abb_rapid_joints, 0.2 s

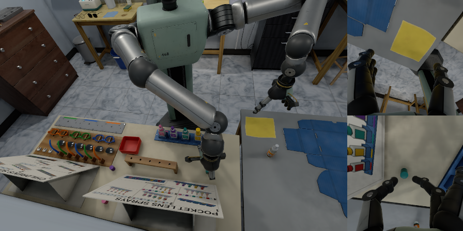R joints 101 -12 -129 52 -62 34 -19, 619 43 811, -3 0 -100, -100 4 3, 31, tips 0 -25 145, 23 102 129, 0 24 146, -23 101 131. L joints 138 68 -141 121 -77 11 -130, 419 393 890, -1 0 -100, 4 -100 0, 126, tips 0 76 145, 23 -74 147, 0 -74 147, -23 -74 147. Torso joints 649. Base. Camera 872 -58 1557, -61 -1 -79, 14 98 -12
T_ROB_R: MoveAbsJ [100.7,-12.3,-129.0,51.8,-62.1,34.3,-19.2], vmax, fine, tool0;
T_ROB_R: g_MoveTo 31.1;
T_ROB_R: Set_thumb [0.0,-25.3,145.0];
T_ROB_R: Set_index [23.0,102.3,129.2];
T_ROB_R: Set_middle [0.0,23.5,146.3];
T_ROB_R: Set_ring [-23.0,100.9,130.8];
T_ROB_L: MoveAbsJ [137.7,68.0,-141.0,121.4,-77.3,10.9,-130.4], vmax, fine, tool0;
T_ROB_L: g_MoveTo 126.1;
T_ROB_L: Set_thumb [0.0,75.7,144.9];
T_ROB_L: Set_index [23.0,-74.0,146.6];
T_ROB_L: Set_middle [0.0,-74.0,146.6];
T_ROB_L: Set_ring [-23.0,-74.0,146.6];
Set_torso [649.1];
Set_base [0.0,0.0,0.0];

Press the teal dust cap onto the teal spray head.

T_ROB_R: MoveAbsJ [99.3,-12.5,-129.5,51.0,-61.4,33.7,-19.2], vmax, fine, tool0;
T_ROB_R: g_MoveTo 30.8;
T_ROB_R: Set_thumb [0.0,-24.6,145.0];
T_ROB_R: Set_index [23.0,102.3,129.6];
T_ROB_R: Set_middle [0.0,22.7,146.3];
T_ROB_R: Set_ring [-23.0,103.2,128.5];
Set_base [0.2,0.0,0.0];
